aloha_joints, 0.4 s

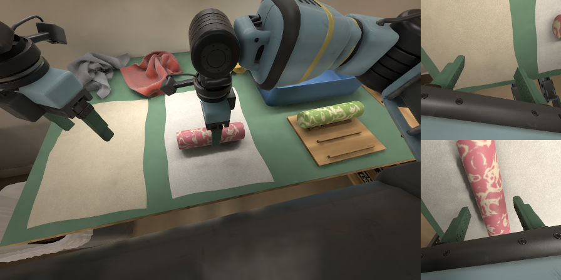R joints 125 26 -87 111 93 -94 -4, 449 -70 57, 0 -1 -100, 100 -2 0, 72. L joints 142 46 -91 118 107 -94 45, 443 186 138, 0 0 -100, -47 -88 0, 84. Torso joints 301. Base. Head -12 58. Camera 214 -14 387, 52 -11 -85, -21 -98 0
[2.476, 0.798, -1.591, 2.051, 1.864, -1.648, 0.778, 0.76, 2.190, 0.455, -1.512, 1.938, 1.623, -1.637, -0.064, 0.66, 0.301, 0.000, 0.000, 0.000, -0.210, 1.011]

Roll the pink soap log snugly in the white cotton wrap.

[2.453, 0.732, -1.574, 2.142, 1.856, -1.615, 0.685, 0.67, 2.226, 0.500, -1.471, 2.001, 1.681, -1.675, -0.038, 0.66, 0.302, 0.000, 0.000, 0.000, -0.209, 1.010]
